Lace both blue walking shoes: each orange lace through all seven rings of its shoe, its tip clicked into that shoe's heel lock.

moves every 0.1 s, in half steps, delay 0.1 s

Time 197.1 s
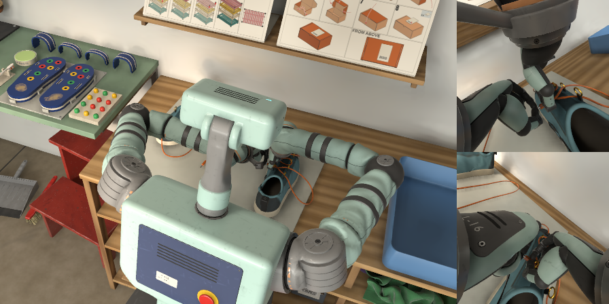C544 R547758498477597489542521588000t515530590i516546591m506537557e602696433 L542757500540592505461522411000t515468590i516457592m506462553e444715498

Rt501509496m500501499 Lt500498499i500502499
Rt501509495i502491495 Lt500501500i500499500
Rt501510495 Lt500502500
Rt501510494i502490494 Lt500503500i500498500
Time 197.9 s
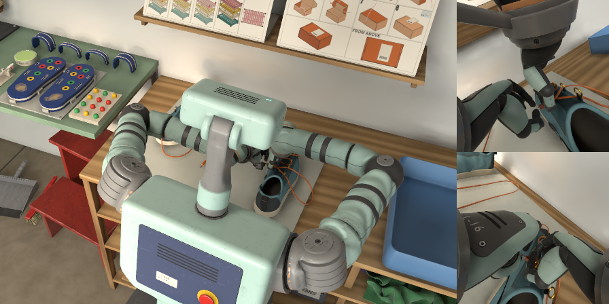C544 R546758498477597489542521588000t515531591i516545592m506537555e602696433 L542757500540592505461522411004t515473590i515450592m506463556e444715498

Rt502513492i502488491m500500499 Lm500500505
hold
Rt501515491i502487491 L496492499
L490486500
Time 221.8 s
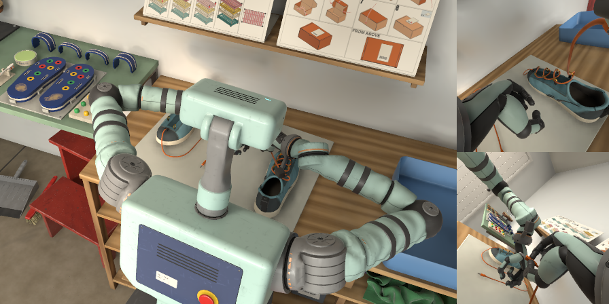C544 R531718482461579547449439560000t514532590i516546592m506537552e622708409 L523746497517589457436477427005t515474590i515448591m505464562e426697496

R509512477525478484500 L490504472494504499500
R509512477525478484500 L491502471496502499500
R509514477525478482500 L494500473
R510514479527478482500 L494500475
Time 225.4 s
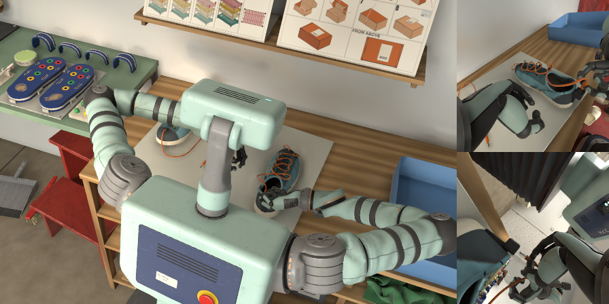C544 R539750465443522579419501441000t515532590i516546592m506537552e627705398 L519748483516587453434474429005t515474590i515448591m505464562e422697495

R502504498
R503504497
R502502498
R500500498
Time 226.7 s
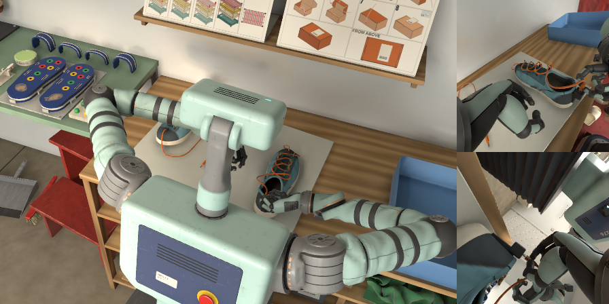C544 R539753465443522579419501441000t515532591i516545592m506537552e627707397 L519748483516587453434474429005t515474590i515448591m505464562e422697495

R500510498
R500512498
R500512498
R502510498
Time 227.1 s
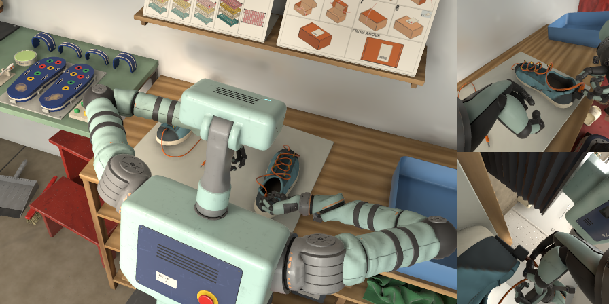C544 R539755465443522579419502441000t515531591i516545592m506537552e627708398 L519748483516587453434474429005t515474590i515448591m505464562e422697495

R500510500
R500512500t504520486i505481486
hold
hold
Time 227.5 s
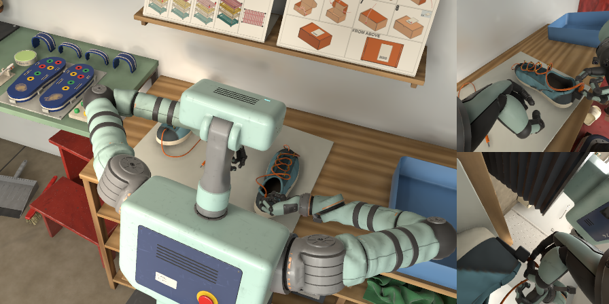C544 R539755465443522579419501441000t513532590i516546592m506537552e627709398 L519748483516587453434474429005t515474590i515448591m505464562e422697495

hold
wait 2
R500500500
R500492500
R500488500
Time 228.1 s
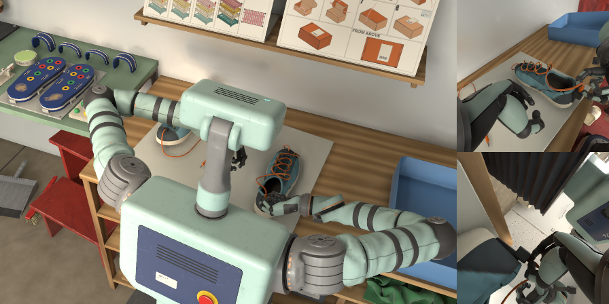C544 R539755465443522579419501441000t512532591i516545592m506537552e627709398 L519748483516587453434474429005t515474590i515448591m505464562e422697495

R500488498
hold
R497492497
hold
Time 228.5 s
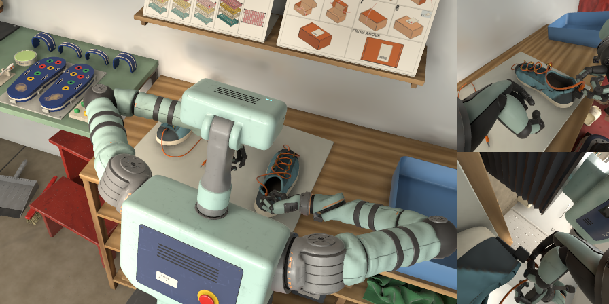C544 R539754465443522579419501442000t513531591i516545592m506537552e627708397 L519748483516587453434474429005t515474590i515448591m505464562e422697495

R500496498
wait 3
R500502498 L496496501
R500504498t503516490i503485489 L495494505502498500500
Rt501506497i501494497 L494492508
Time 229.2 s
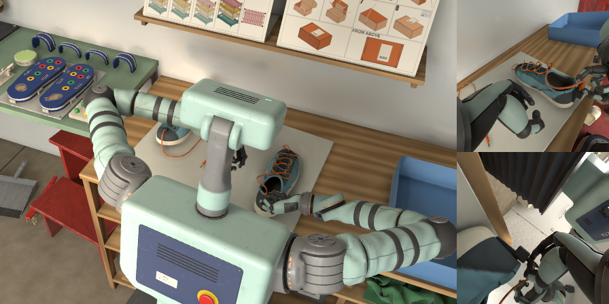C544 R539754465443522579419501441000t513531591i516545592m506537552e627708397 L519748483516587453434474429005t515474590i515448591m505464562e422697495

R500498498t500499500i500501500 L494492508502498500500
R508488488t500498500 L495492507502498500500
R516474478498502500500t500498500i500502500 L495492507502498500500
R519460475491510506500t500497500i500502500 L492490510504496499500
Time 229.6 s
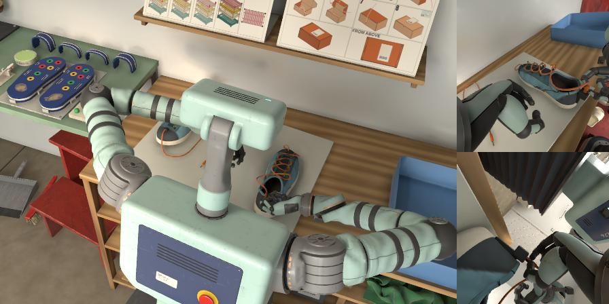C544 R540754464443522579419501442000t513530591i515546593m506537552e628708396 L518747486518588455436476428005t515474590i515448591m505464562e420696494

R520452479485518514500t500495500i499507500m500499503 L490490512504496499500
R517450486481522517500t501493500i499508499m500499506 L491488514504496499500
R515454493480522519500t501496500m500498506 L489488517506496499500
R518458498478522519500m499500505 L487488517506496499500
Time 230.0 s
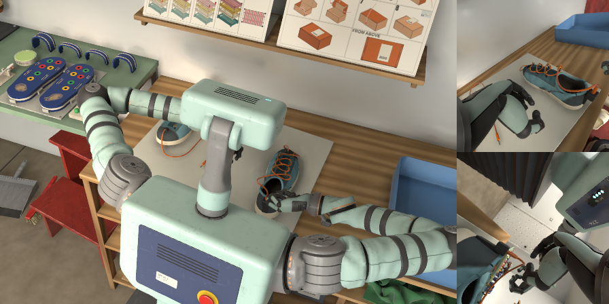C544 R545745460451526583413489452006t513526591i515552592m506536555e630703386 L516745489519589458437478425005t515474590i515448591m505464562e418695493

R520466500475522518500m499501504 L489486517504496499500
R521474503475522518500m500501503 L489486517504494499500
R524480507475520518500 L487486517506494499500
R527482510475520518500 L488486519506496499500
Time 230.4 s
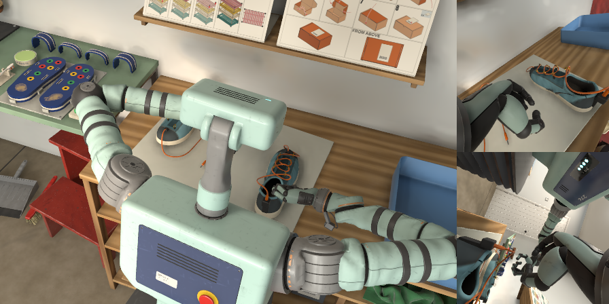C544 R549738460461536585409469471009t514524591i515555592m505536561e631700379 L514743493522590462440481422005t515474590i515448591m505464562e416693492

R525482511475520518500m500500501e500484490 L488486519506496499500
R525484511475520516500 L486486520506494499500
R527484512475520516500 L486484520506494499500
R527484510473520518500 L488484521506494499500
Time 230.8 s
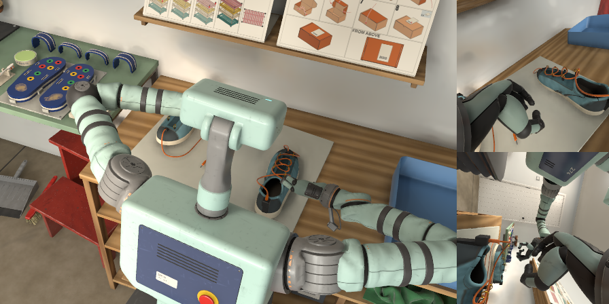C544 R556735463468548582412454493009t514524591i515555592m505536562e631696375 L512740498524591466443485419005t515474590i515448591m505464562e413691490

R527486510473520518500 L488484521506494499500
R527486510475520516500 L488486519504494499500
R525486511475522516500 L488486519504496499500
R525486511475522516500 L488486519506496499500
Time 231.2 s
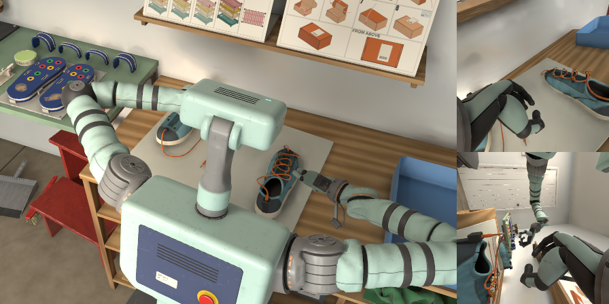C544 R562733465473560575419443516009t514524591i515555592m505536562e631693373 L509737503526592471447489416005t515474590i515448591m505464562e410690488

R525488511477522515500t500503500i500497500 L487486517506494499500
R523488511477522517500t500503499i500497499 L486486520506494499500
R523490509477524517500t501508496i501492496m500500498 L488486519506496499500
R521492510477524515500t500500499i500498499m499500500e504572481 L489486517504496499500
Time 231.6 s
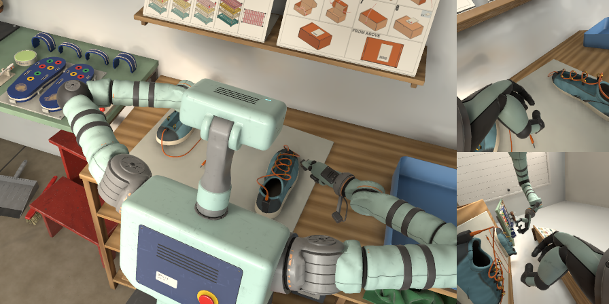C544 R568731468476570567432439540007t514525591i515553592m505536562e631693370 L507735508528593476450493414005t515474590i515448591m505464562e408689487

R523492509477524515500t501505498i501494498m500500499e501568487 L491488514504496499500
R525490511479526515500t500497502i499503502m500500501 L490488512504496499500
R523492511479526515500t500501500i500499500 L490490510504496499500
R523492509479526515500t500497502i499504502 L492490510504496499500
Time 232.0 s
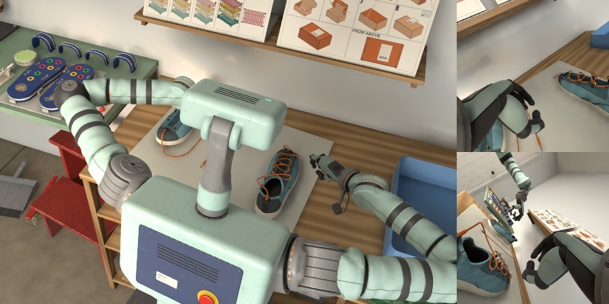C544 R573730470479579557449441563001t515529589i516549590m505536561e631705367 L505733512529593479452496412005t515474590i515448591m505464562e407688486

R521494510480526513500t500498501 L492490512504496499500
R521496510480528513500 L492490510
R520496508479528515500 L494492510502498500500
R520496508478526513500 L495492507502498500500
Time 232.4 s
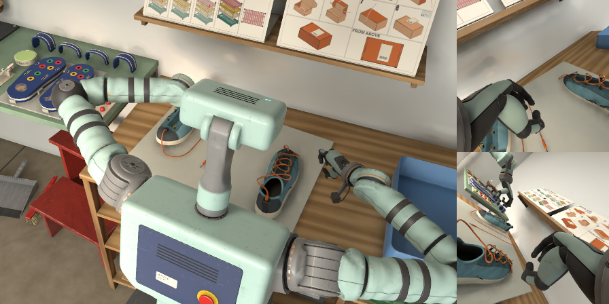C544 R579730472480585548470448580005t515527591i515552592m505536562e631708369 L503731515530594482454498411005t515474590i515448591m505464562e406687485

R518496508480526513500 L495494503502498500500
R518496508480528513500 L497494503502498500500
R520496508478528513500 L497494503
R520496508478528513500 L497494503502498500500
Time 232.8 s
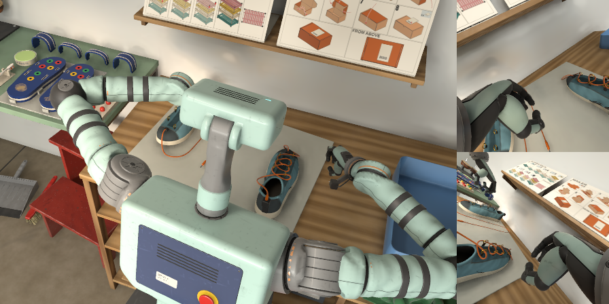C544 R583730474480590538493460591005t514526591i515553592m505536562e631707372 L502730516531594484456499410005t515474590i515448591m505464562e405687484

R520496508478528513500 L497496503
R521496510478528513500
R521498510480526513500
R520498508480526513500 L500496498
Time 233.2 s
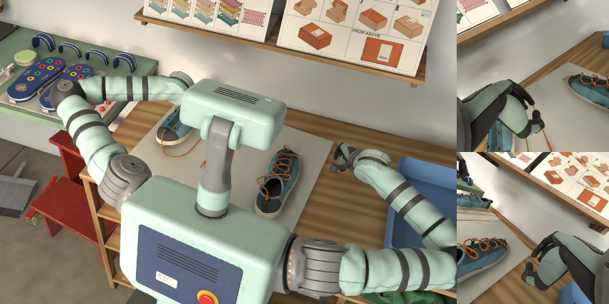C544 R588730476476593527517477596005t514526591i515553592m505536562e631705378 L502730517531594485456500410005t515474590i515448591m505464562e405687484

R522496507478526513500
R520496508480526513500
R516496507484524510500
R509498502489514505500
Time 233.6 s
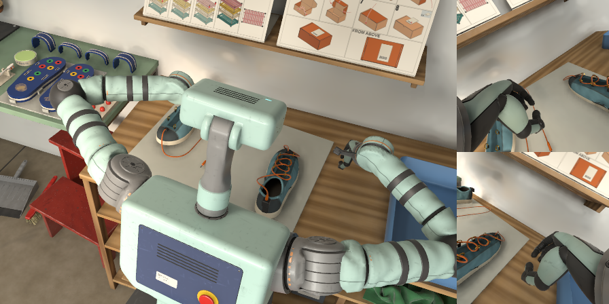C544 R593730478471594518538494592005t514526591i515553592m505536562e631702383 L502730517531594485456500410005t515474590i515448591m505464562e405686484

R504498499
R502498498500502500500
R500496498
R500496498500500500500
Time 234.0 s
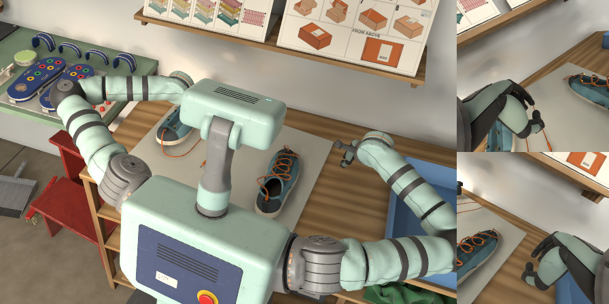C544 R594730478469594515544500590005t514526591i515553592m505536562e631701385 L502730517531594485456500410005t515474590i515448591m505464562e405686484

hold
hold
B500502500
B500509500
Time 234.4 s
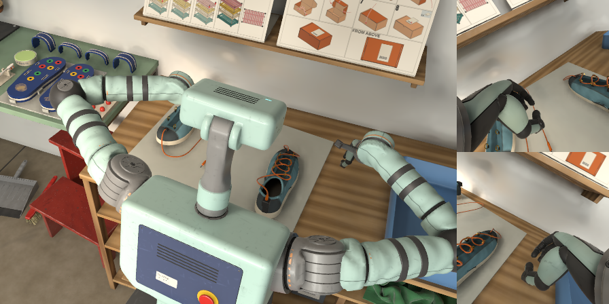C544 R594730478469594515544500590005t514526591i515553592m505536562e631701385 L502730517531594485456500410005t515474590i515448591m505464562e405686484

B500520500
B500530500
B500539500
B500547500
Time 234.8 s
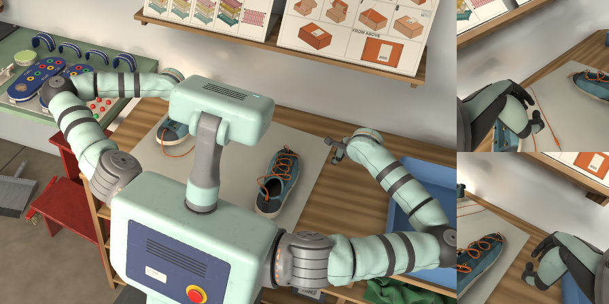C544 R586730482469594515544500590005t514526591i515553592m505536562e623701388 L493730521531594485456500410005t515474590i515448591m505464562e398686487

B500554499
B500559499
B500563500
B500565500
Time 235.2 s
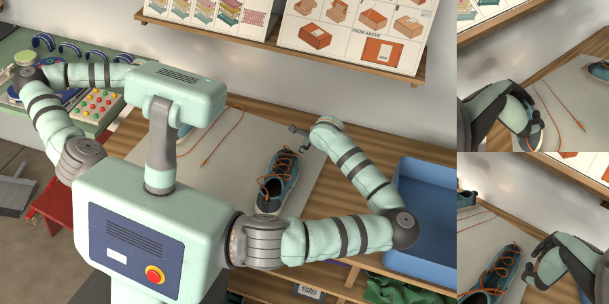C544 R563730493469594515544500590005t514526591i515553592m505536562e603701398 L471730532531594485456500410005t515474590i515448591m505464562e377686498

B500566500
B500566500
B499563500
B499558500
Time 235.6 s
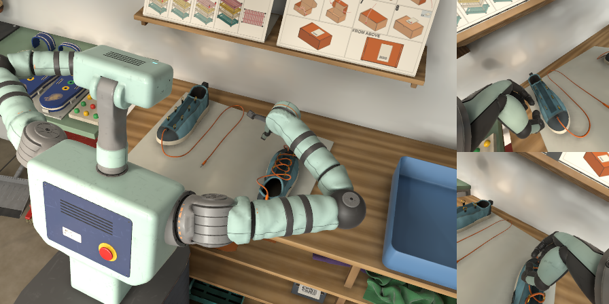C544 R537730506470594515544500590005t514526591i515553592m505536562e576701410 L444730545531594485456500410005t515474590i515448591m505464562e351686511

B500552500
B500546500
B500538500
B500528500
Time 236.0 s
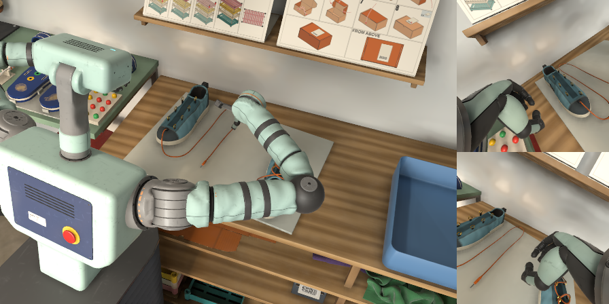C544 R516730515470594515544500590005t514526591i515553592m505536562e555701420 L424730554531594485456500410005t515474590i515448591m505464562e330686521

R503498495 B500518500
B500508500
hold
hold
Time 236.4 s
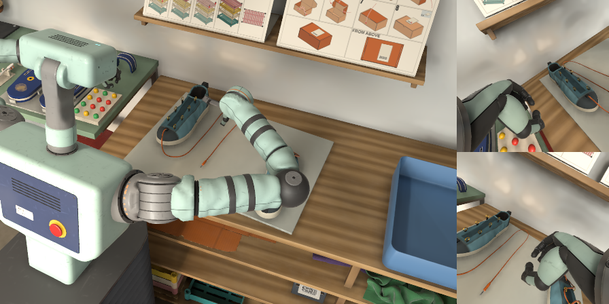C544 R510730518470594515544500590005t514526591i515553592m505536562e547701424 L418730557531594485456500410005t515474590i515448591m505464562e322686525

hold
hold
hold
Lt500502502i499497503m500500502
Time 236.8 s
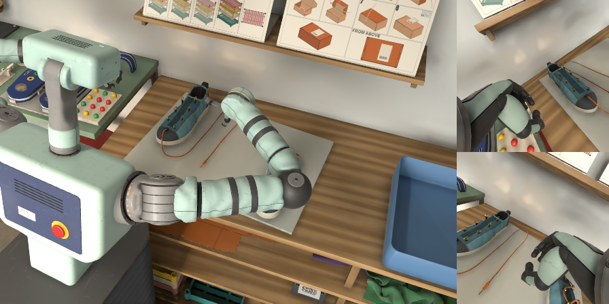C544 R511730518469594515544500590005t514526591i515553592m505536562e547701424 L419730557531594485456500410005t515474590i515448591m505464562e322686524

Lt500509509i498488511m500499513
Lt500523514i500475514m499484533
Lt500530511i501470508m498456539
Lt499527505i502478502m498453529
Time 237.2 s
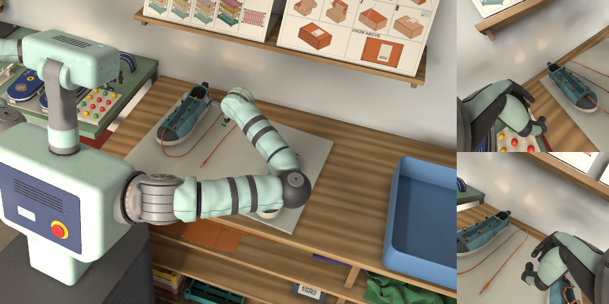C544 R511730518469594515544500590005t514526591i515553592m505536562e547701424 L419730557531594485456500410033t515488602i514428605m504458586e322686524

Lt498516499i504490499m500463510
Li503495499m500481500
Lt499503499
Lm500496500
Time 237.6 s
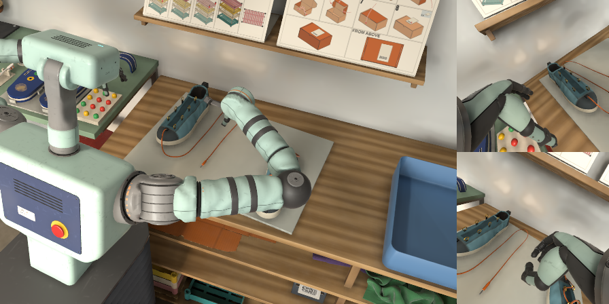C544 R511730518469594515544500590005t514526591i515553592m505536562e547701424 L419730557531594485456500410081t513509603i517412604m503412605e322686524

Lt500501500
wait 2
L513502503507514503500
L528506506515528505500
L535508509518532506500
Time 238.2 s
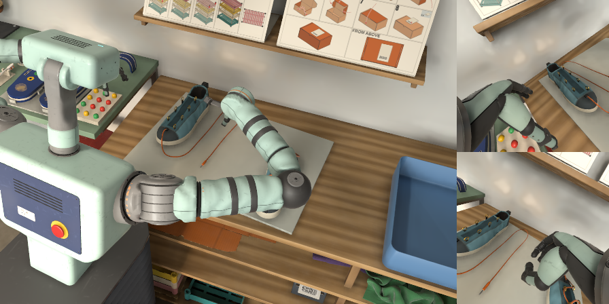C544 R511730518469594515544500590005t514526591i515553592m505536562e547701424 L420730558530594485452501412081t513511603i518411604m503410605e323687525

L535508509518532506500
L532508507519532504500
L532508507519534504500
L532506507518534506500
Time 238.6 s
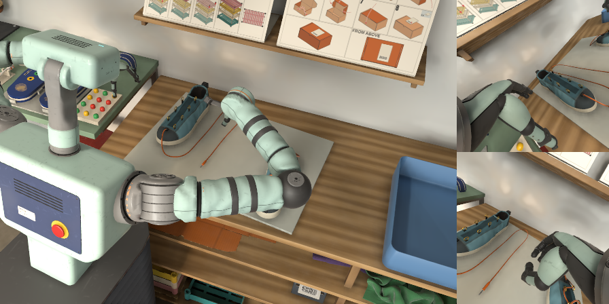C544 R511730518469594515544500590005t514526591i515553592m505536562e547701424 L427733560523597492432510427081t513511603i518411604m503410605e328691530

L532506507518532506500
L533508509517532504500
L533508509517534504500
L532508507520532506500
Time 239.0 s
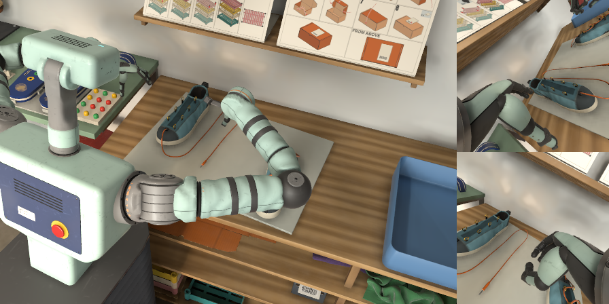C544 R511730518469594515544500590005t514526591i515553592m505536562e547701424 L435735562517598500415515449081t513511603i518411604m503410605e335695533

L532508507520532506500
L532508507518534506500
L532508507517534504500
L530508508519532504500
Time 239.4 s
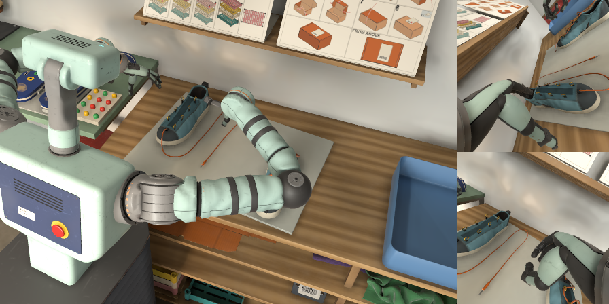C544 R511730518469594515544500590005t514526591i515553592m505536562e547701424 L442738565514599510405516475081t513511603i518411604m503410605e343699536

L530508508520532506500
L530508508518532506500
L532510507518532506500
L532510507520534506500
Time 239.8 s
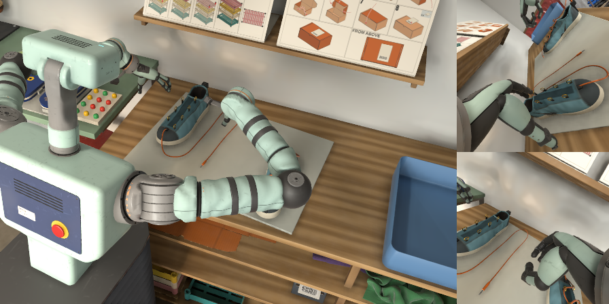C544 R511730518469594515544500590005t514526591i515553592m505536562e547701424 L449740567514597520401514502081t513511603i518411604m503410605e351703539

L531508509520534506500
L535510511517532504500
L541512511517532504500
L548516514517530504500
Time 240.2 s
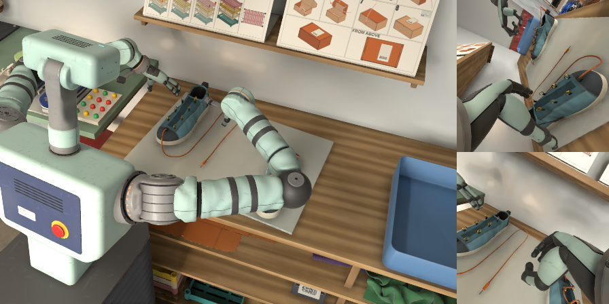C544 R511730518469594515544500590005t514526591i515553592m505536562e547701424 L457743570516594529404508528081t513511603i518411604m503410605e361707540

L555518516515524505500
L559516517511516504500
L555514516506508501500
L542512513
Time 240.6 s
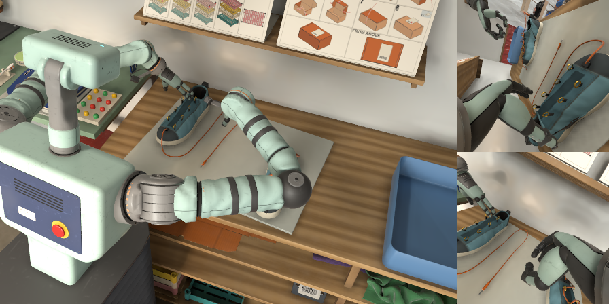C544 R511730518469594515544500590005t514526591i515553592m505536562e547701424 L470747574519592535411501547081t513511603i518411604m503410605e377710539

L526506508
L511500504
hold
hold
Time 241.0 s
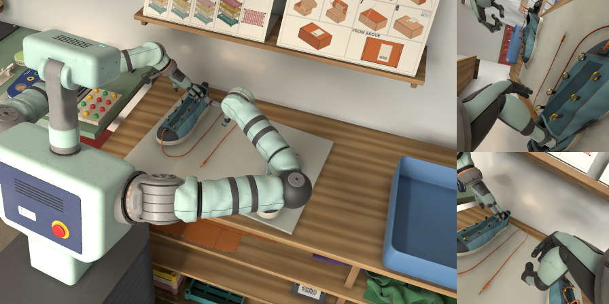C544 R511730518469594515544500590005t514526591i515553592m505536562e547701424 L477750576519591536412500547081t513511603i518411604m503410605e386711537

hold
L498498498
hold
hold
hold
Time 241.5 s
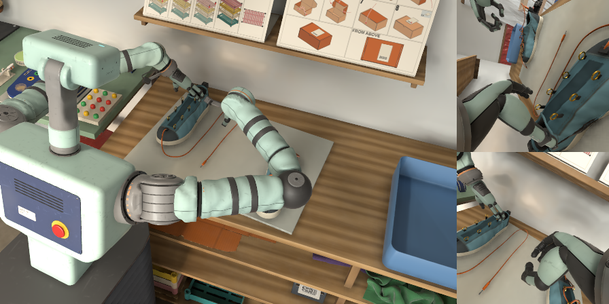C544 R511730518469594515544500590005t514526591i515553592m505536562e547701424 L477750576520591536412500547081t513511603i518411604m503410605e386711537

hold
hold
L495496497
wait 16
L498498498
L494512499
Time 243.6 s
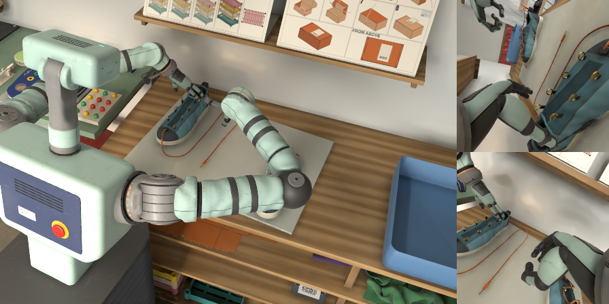C544 R511730518469594515544500590005t514526591i515553592m505536562e547701424 L477750576520591536412500547081t513511603i518411604m503410605e386711537

L492526502
L494534501
L494536499
L496536499
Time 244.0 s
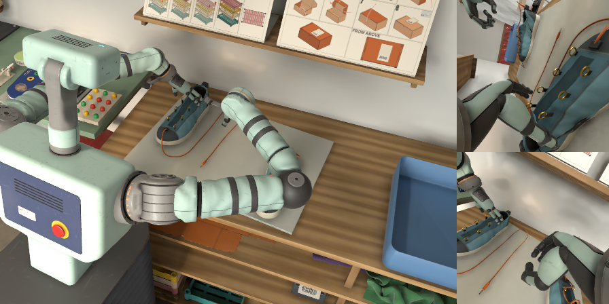C544 R511730518469594515544500590005t514526591i515553592m505536562e547701424 L476756577520591536412500547081t513511603i518411604m503410605e386714536

L496536499
L497530497
L497522497e511506495
L498510498e510500498
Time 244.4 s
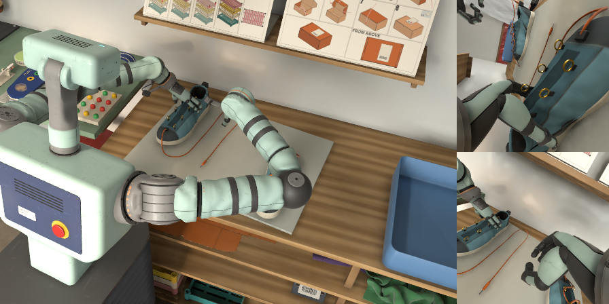C544 R511730518469594515544500590005t514526591i515553592m505536562e547701424 L476765577520591536412500547081t513511603i518411604m503410605e387719535

L496500499
hold
Lt500492501i500504501m500503500
Lt500490501m500505500
